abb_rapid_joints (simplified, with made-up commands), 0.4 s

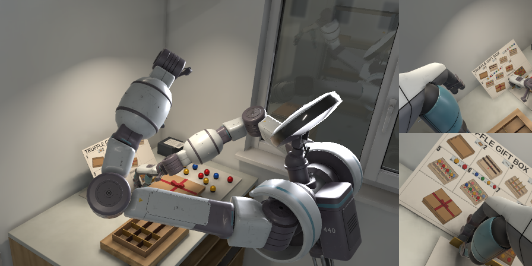R joints 117 27 -121 88 -151 43 -86, 902 -45 900, 28 4 -96, 95 14 28, 0, tips 21 49 152, 33 67 155, 9 67 154. L joints 123 45 -49 111 78 -115 56, 620 192 1435, 0 0 -100, -100 0 0, 119, tips 21 14 152, 30 -130 154, 6 -130 154. Torso joints 476. Base. Camera -295 1077 1971, 55 -72 -42, -77 -63 7
T_ROB_R: MoveAbsJ [117.0,27.3,-120.5,88.0,-150.7,42.7,-85.8], v10, fine, tool0;
T_ROB_R: g_MoveTo 0.0;
T_ROB_R: Set_thumb [20.9,49.4,152.5];
T_ROB_R: Set_index [33.0,67.3,154.5];
T_ROB_R: Set_middle [9.0,67.4,153.8];
T_ROB_L: MoveAbsJ [122.6,44.7,-49.3,110.9,77.7,-115.2,56.4], v10, fine, tool0;
T_ROB_L: g_MoveTo 119.0;
T_ROB_L: Set_thumb [21.5,13.6,151.9];
T_ROB_L: Set_index [29.9,-129.6,153.6];
T_ROB_L: Set_middle [5.8,-130.1,154.5];
Set_torso [476.0];
Set_base [0.0,0.0,0.0];

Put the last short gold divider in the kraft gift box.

T_ROB_R: MoveAbsJ [120.6,27.7,-119.5,91.2,-146.2,47.4,-86.0], v150, fine, tool0;
T_ROB_R: Set_thumb [22.5,58.9,149.5];
T_ROB_R: Set_index [32.2,63.2,153.1];
T_ROB_R: Set_middle [8.4,63.7,152.7];
T_ROB_L: MoveAbsJ [122.5,44.8,-49.3,111.0,77.8,-115.2,56.4], v10, fine, tool0;
